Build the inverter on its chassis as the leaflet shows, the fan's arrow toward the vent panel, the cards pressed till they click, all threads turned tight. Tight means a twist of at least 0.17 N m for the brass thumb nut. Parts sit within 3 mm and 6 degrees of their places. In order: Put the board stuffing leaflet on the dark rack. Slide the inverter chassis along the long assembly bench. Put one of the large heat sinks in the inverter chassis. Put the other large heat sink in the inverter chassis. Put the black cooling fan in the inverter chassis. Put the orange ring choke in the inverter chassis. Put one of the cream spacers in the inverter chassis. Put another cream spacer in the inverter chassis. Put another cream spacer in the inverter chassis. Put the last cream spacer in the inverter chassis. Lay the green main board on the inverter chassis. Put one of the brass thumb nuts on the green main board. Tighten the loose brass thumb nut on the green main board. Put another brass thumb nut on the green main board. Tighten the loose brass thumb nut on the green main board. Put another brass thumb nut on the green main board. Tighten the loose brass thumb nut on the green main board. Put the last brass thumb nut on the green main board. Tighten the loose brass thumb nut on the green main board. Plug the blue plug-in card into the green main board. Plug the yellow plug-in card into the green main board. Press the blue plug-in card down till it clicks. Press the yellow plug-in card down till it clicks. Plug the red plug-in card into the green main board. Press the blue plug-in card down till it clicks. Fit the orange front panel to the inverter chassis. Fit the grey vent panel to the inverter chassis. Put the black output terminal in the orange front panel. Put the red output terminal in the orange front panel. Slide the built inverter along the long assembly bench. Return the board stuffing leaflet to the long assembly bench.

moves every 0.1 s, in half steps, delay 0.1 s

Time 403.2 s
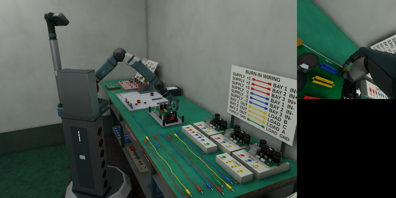C519 R542662646501600492600500505005t515531624i518559625m506544563e445554648

R501498484520528499500i501481492m500501499
R501498484520530499500
R499498484520530497500t507523491
R497498482520530497500
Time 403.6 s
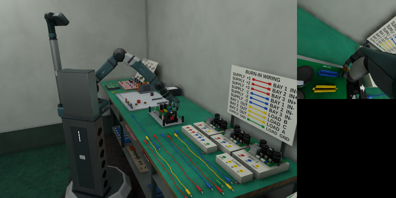C519 R542662646500600504599500488006t514531624i517559625m506545562e445554648

R497498482518528495500
R495498482518528495500t498516494i503481492
R491498483518528495500
R489498489518524495500t496505499i503483493
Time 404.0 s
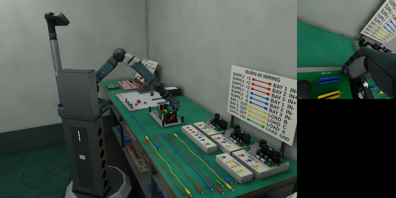C519 R543662645506598517595500469000t522549618i518554623m506545562e444553647

R491498491510516497500t496506498i502483492
R492498493504506498500
Rt495508497i502481491
hold
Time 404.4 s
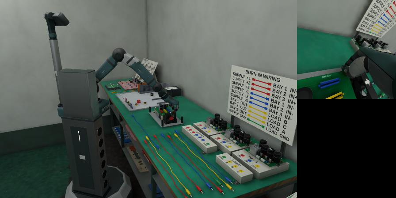C519 R542662644510597523592500460000t522549619i517554624m506545562e444553646

R498498500
hold
Ri502479490
R500500500t495509496
hold
Rt495503499i502486494m500500502
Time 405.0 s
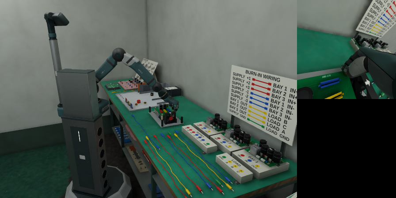C519 R542661644510597523592500460000t523549619i517554624m506545562e444553646

Rt493489503i499502499m500497504
Rt493476504i498515501m500499509
Rt493474504i497517502m500498507
Rt495479503i498515502m500500504
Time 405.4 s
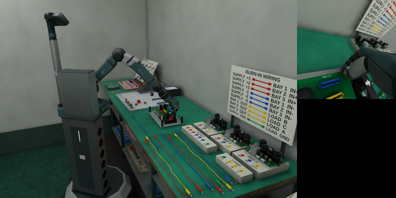C519 R542661644510597523592500460001t519536622i516561625m506543568e444553646

R500500498t497489501m500500502
Rt499497500m500500502
Rm500500502
Rt499499501m500500502
Rt498499501m500501502
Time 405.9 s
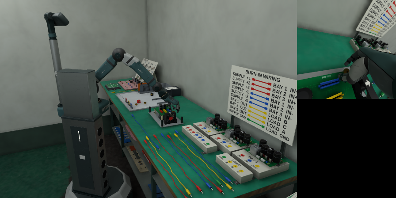C519 R542661644510597523592500460019t516523624i515572626m506543573e444553646

hold
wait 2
R496486500t499499500
R496474500
R496472500
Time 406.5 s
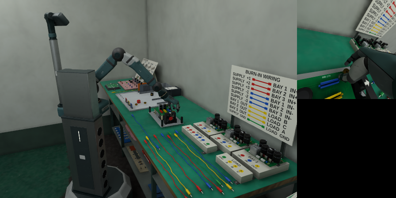C519 R542659644510597523592500460020t514522624i515572626m506544574e442551646

R500478500t501501500
hold
hold
hold
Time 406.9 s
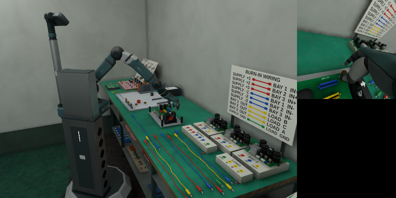C519 R542656644510597523592500460020t515523624i515572626m506544574e441550646

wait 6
R498498500496496500500
R498498500492490501500
R500500500490488501500
R500500500490488501500
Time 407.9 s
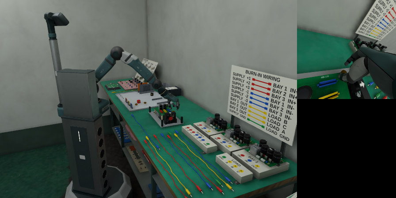C519 R542656643509598520593499464020t515523624i515572626m506544574e441550646

R500500500490488501500
R500500502490488501500
R500502502492488499500
R498500500490488499500
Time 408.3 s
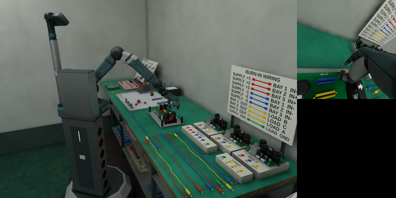C519 R542656643506599513596497473020t515523624i515572626m506544574e441550646

R498500500490488501500
R498500500490488501500
R500500500490488501500
R500500500490488501500
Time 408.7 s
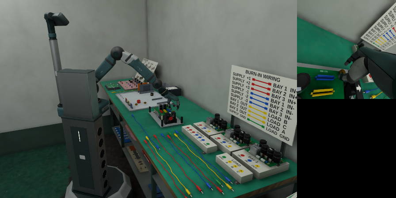C519 R541656643505600506599496483020t515523624i515572626m506544574e441550647

R500500502490488501500
R500500502492488499500
R500500500490488499500
R498500500490488501500
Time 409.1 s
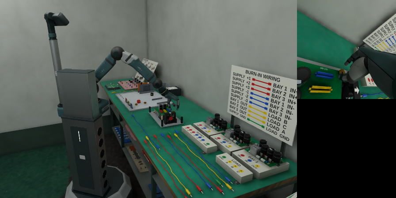C519 R541657643504600500600496491020t515523624i515572626m506544574e441550647

R498500500490488501500
R500500500490488501500
R500500500490488501500
R500500500492488501500
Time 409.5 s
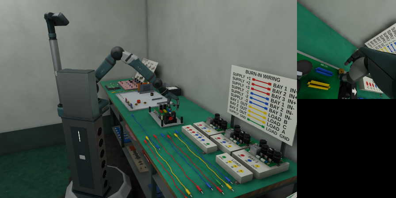C519 R541657643504600493600496502020t515523624i515572626m506544574e441550647

R498500502492488499500
R498500502490488499500
R498500500490488501500
R500500500490488501500
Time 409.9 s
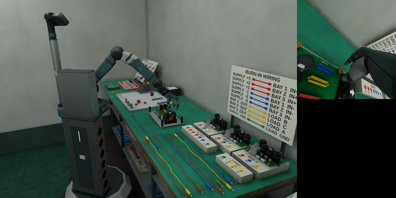C519 R541657642504599487599497510020t515523624i515572626m506544574e441550647

R500502500490488501500
R498502502490488499500
R498500502490488499500
R498500500492488501500
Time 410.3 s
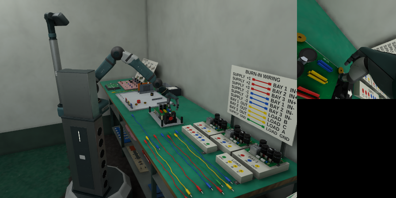C519 R540657642506598480598498520020t515523624i515572626m506544574e441550648

R498508500492490501500
R500518500
R500522500498498500500
R500522500
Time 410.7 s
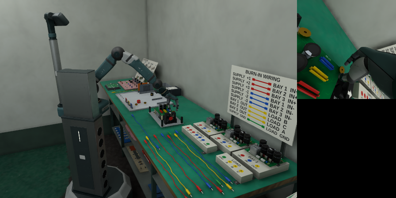C519 R540659642506597476597500525020t515523624i515572626m506544574e442551648

hold
hold
hold
hold
hold
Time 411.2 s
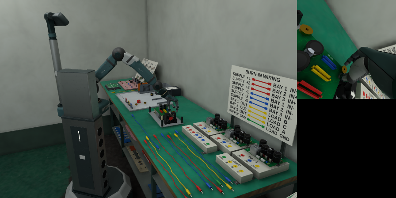C519 R540661642506597476597500525020t515523624i515572626m506544574e443552648

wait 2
Rt500505500i500493500
hold
Rt500505500i500493500
Rt500504500i500493500
Rt500499500i500493500
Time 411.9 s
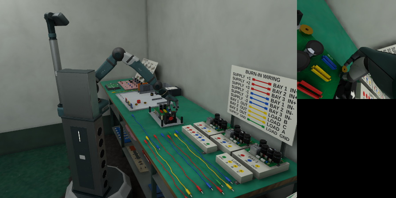C519 R540661642506597476597500525012t515527625i515566626m506544574e443552648

Rt500504499i500494499
Rt501513496i502486495m500500498
R498502500t502521493i504479491m500500497
Rt502523493i504477491
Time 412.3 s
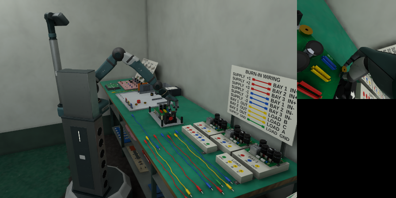C519 R540661642506597476597500525010t515528624i515563626m506544574e443552648

Ri504477491m500500497
Rt502519494i503480493m500500497
Rt502517495i503482494m500500497
Rt502514496i503484495m500500497
R500500498504504500500t501510498i502488497m500500497
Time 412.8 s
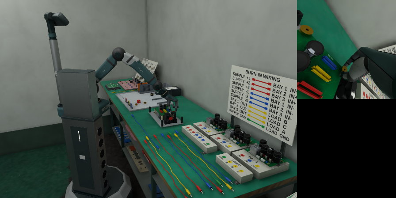C519 R540661642506597476597500525009t515529624i515563626m506544569e443552648

R500500496512514503500m500500497
R500500496518524503500m500500497
R500500496520526503500t501511497i501486496m500500497
R500500494520526503500t502514496i502484495
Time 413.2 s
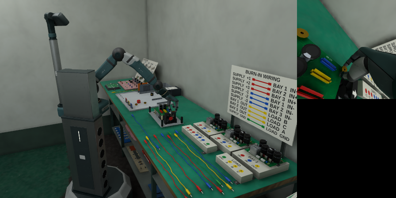C519 R540661642503598483599500516010t514529624i516563626m507544566e443552647

R500500494520528501500t503516495i503482494m500501498
R499500492520528499500t503518495i503480493
R499500492520528499500t504520494i503478492
R498500494518528499500t504522493i503476491
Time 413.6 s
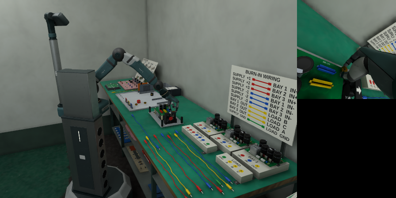C519 R541661642500600497600500496009t514530624i516563626m507545563e444553647

R498500496518528497500i504477491
R496500496518528495500
R496500494518526495500t506521493
R496502494518526495500
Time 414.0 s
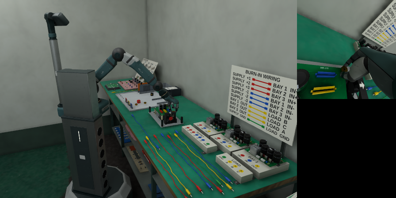C519 R541661642503599511597500476008t512530624i515562626m507545563e443552646

R494502496518526493500
R494500496514520495500
Rt509521493
R496500498
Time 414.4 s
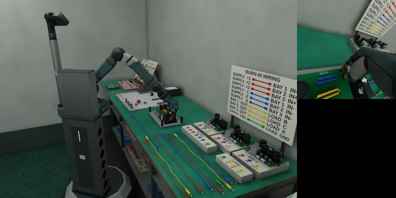C519 R540661641510597522591500459008t511531624i515562626m507545563e442552645

hold
hold
R500500500
hold
Rt511521493
hold
R500500500
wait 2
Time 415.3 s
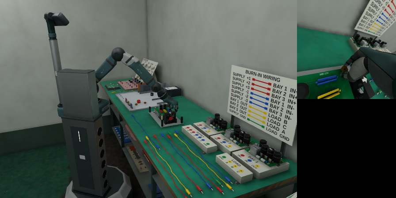C519 R540661642510597523591500459009t512530624i515563626m507545563e443552645

hold
Rt507515496i502484495
Rt502504499i501495499
Rt500499500i500501500
Rt500497500i500503500
Rt501495500i500506499m500500501
Rt503492500i500508499m500501504
Rt503495500i500506499m500499507
Rt502498500i500502500m500500506
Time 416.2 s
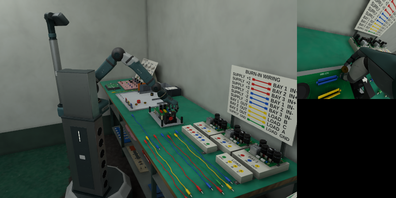C519 R540661642510597523591500459017t513525624i515569625m507545564e443552645

Rm500499505
Rm500499505
hold
hold
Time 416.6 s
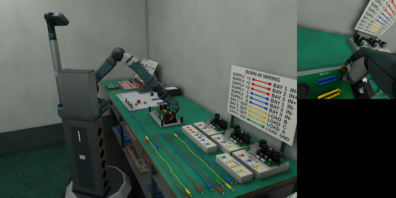C519 R540661642510597523591500459020t515523624i515571625m507544571e443552645

R498494498t501498500i500502500
R496484498
R492470505500498500500t500498500
R485458521498494500500
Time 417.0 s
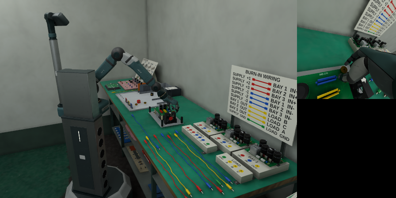C519 R540660641510597522591500459021t515522624i515572625m507544574e442551645

R473450548496488500500
R459452571496480502500
R448466589494476502500
R444484596494472502500
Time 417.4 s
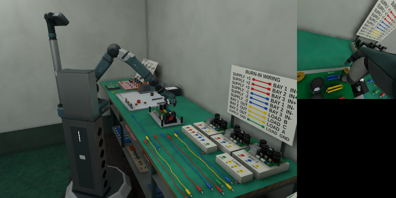C519 R535651650508597521594499467022t515521624i515573625m507544574e434545649

R443494600492470501500
R443498602492468501500
R443500602494468502500
R441500604494468502500
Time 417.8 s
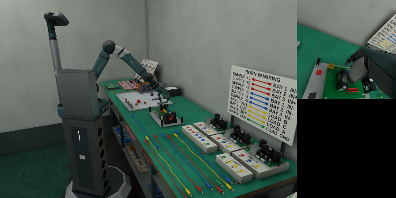C519 R521648672503599516600498490022t515521624i515573625m507544574e424539656

R441500604494468502500
R441500604494466502500
R441500604494466500500
R441500604494466500500
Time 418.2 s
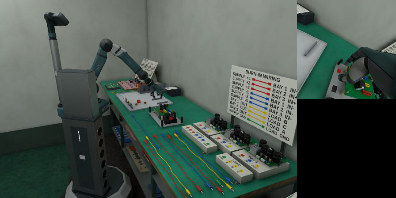C519 R509648692500599511599499514022t515521624i515573625m507544574e418537662

R441506604494466500500
R441516602494466500500
R446532597494466498500
R448546591494470498500
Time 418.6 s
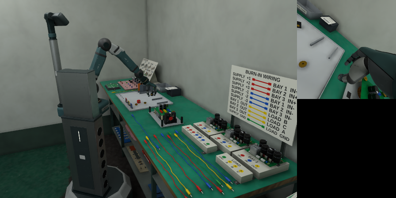C519 R497650712499600505592499538022t515521624i515573625m507544574e416537668

R450558583496472500500
R455562577496474500500
R461556568498478498500
R466546556498482498500
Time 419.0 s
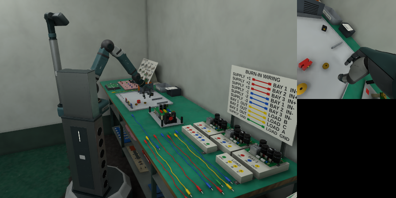C519 R489661726499600502584500554022t515521624i515573625m507544574e420541675

R475534540498486500500
R482522525498492500500
R491510513
R496502506
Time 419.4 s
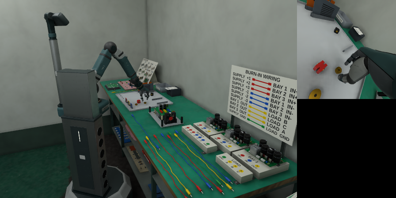C519 R484668735500600500578500563022t515521624i515573625m507544574e423545681

hold
hold
hold
R502518502500500498500
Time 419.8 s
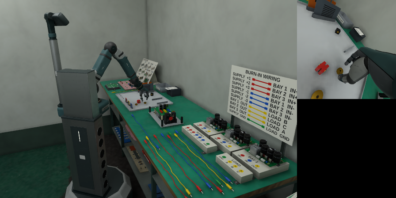C519 R483669736500600500578500563022t515521624i515573625m507544574e423545682

R504536504
R504538504
R502528502
R500516500
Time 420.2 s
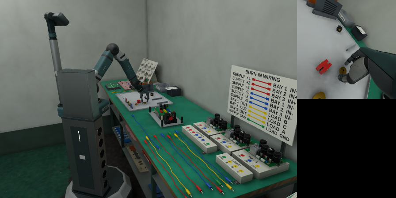C519 R484676736500600500578500563022t515521624i515573625m507544574e427549685

hold
R500500500500500500500
hold
Rt500505500i500495500
hold
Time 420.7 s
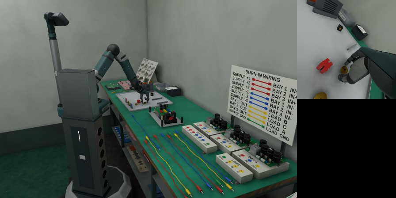C519 R484676736500600500578500563021t515522624i515572625m507544574e427549685

Ri500495500
Rt500504500i500495500
Rt500503500i500495500
Rt500503500i500495500
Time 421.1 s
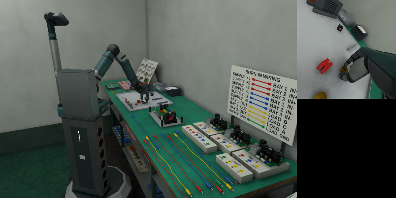C519 R484676736500600500578500563013t515527624i515566625m507544574e427549685

Rt500504500i500495500
Rt500501500i500498500
Rt500505499i500495498m500500499
Ri501495498m500500497
Rt500507498i501493498
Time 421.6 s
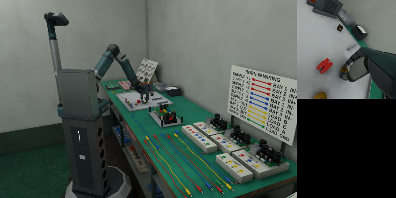C519 R484676736500600500578500563011t515528624i515564626m507544574e427549685

Rm500500497
Rt501507499m500500497
Rm500500497
Rt501505499i501494499m500500497
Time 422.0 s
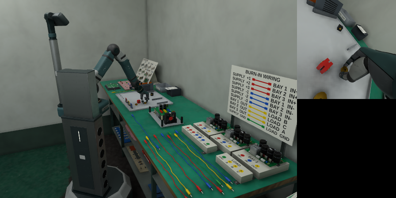C519 R484676736500600500578500563010t515528624i515563625m507544570e427549685

Ri500495499
R500492500
R500484496
R507472486500502500500t500505499i501495499m500500501
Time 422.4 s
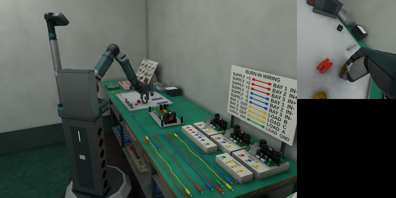C519 R484675736500600500578500563010t515528624i515563626m507544567e427548685

R516462471500506500500
R530460444500514500500
R541464421500520500500
R548468409500522500500
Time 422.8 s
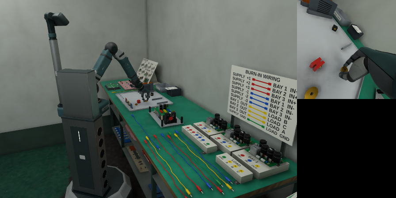C519 R487669730500600500581499559010t515528624i515563626m507544568e424545680

R550470407500524500500
R550470405500524500500t500506499i500494498m500500499
R550470405498524500500i501493498
R550468403498522500500t500508498i501492498m500500498
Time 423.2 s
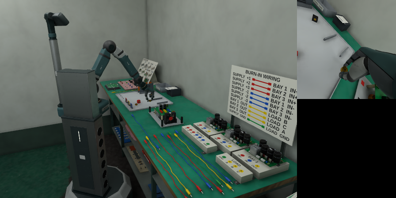C519 R497662712500600501590499544010t515528624i515563626m507544568e423541670

R550470403498522500500m500501498
R550468403500524500500t501509498i501492498m500500497
R550468403500524500500m500500497
R550470403498522500500m500500498
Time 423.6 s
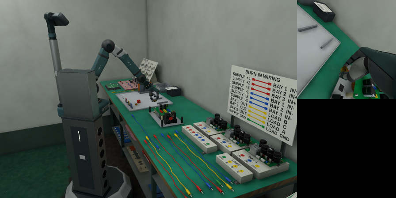C519 R507656692500600501596500529010t515529624i515563626m507545565e423539663

R550470403498522500500
R550470403500522500500
R548470403500520498500
R548470403498520498500
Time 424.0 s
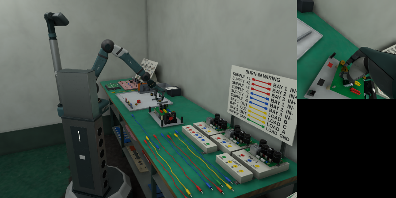C519 R519649671500600501599500511010t515529624i515563626m507544563e424539655

R548468403498520500500
R548468403500518500500
R546470407500518500500
R542474417500516500500
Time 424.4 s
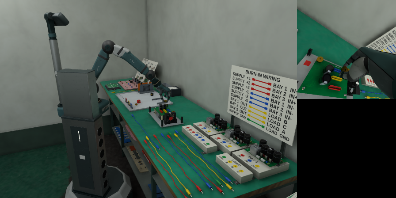C519 R529642651500600500600500497010t515529624i515563626m507544563e427541650

R535478428498512500500
R526484448498508498500t501506499i501494499
R516490465500506498500t500504499i500495499m499500502
R507494482m499500503
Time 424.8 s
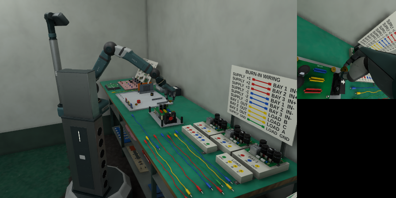C519 R535638639500600500599500489010t515529624i515563626m507544563e429542647

hold
Rm500500503
hold
R500500498
B493500506
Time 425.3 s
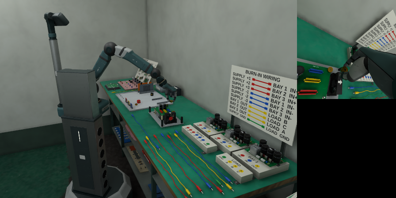C519 R536638637501600500599500488010t515528624i515563626m506544567e430542646

B481500518
R498498498500500500500 B466499531
R498498498 B454498542
B445498550
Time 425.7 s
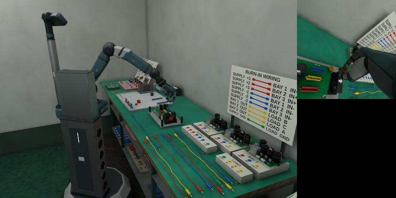C519 R533638637500600500600500494010t515528624i515563626m506544568e426542638

B439497556
R500500500 B436497559
B437496558
B441497553
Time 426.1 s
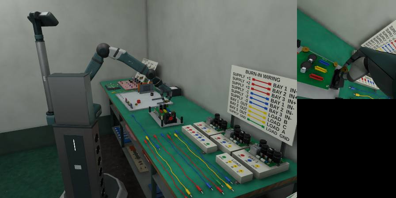C519 R525637637500600500599499510010t515528624i515563626m506544568e419542620

R500500502 B448498546
B458498537
B471499528
R500500502 B485499514
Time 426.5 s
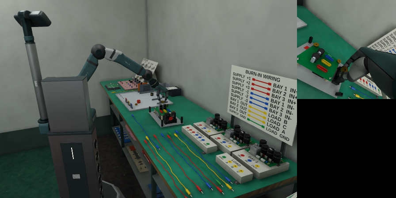C519 R518637636500600501597499524010t515528624i515563626m506544568e416542607

R502500500
hold
hold
hold
